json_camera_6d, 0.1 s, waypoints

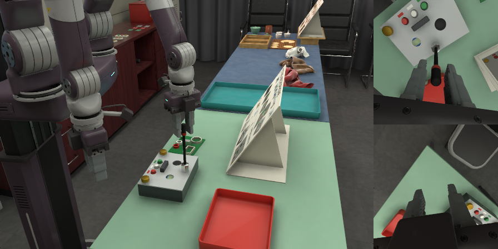R -214 110 793, 3 89 45, -54 -37 76, 39. L -10 18 987, 3 89 45, 87 -24 43, 30. Base. Camera 1451, -3 -89 -45
{"right": {"position": [-0.214, 0.110, 0.793], "rotation": [-0.839, 0.265, -0.476, -0.544, -0.366, 0.755], "gripper": 0.039}, "left": {"position": [-0.010, 0.018, 0.987], "rotation": [-0.496, -0.376, 0.783, 0.868, -0.243, 0.433], "gripper": 0.030}, "base": [0.000, 0.000, 0.000]}

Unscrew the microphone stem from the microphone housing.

{"right": {"position": [-0.214, 0.110, 0.793], "rotation": [-0.836, 0.266, -0.479, -0.548, -0.362, 0.754], "gripper": 0.039}, "left": {"position": [-0.010, 0.017, 0.987], "rotation": [-0.218, -0.429, 0.876, 0.976, -0.122, 0.183], "gripper": 0.030}, "base": [0.000, 0.000, 0.001]}
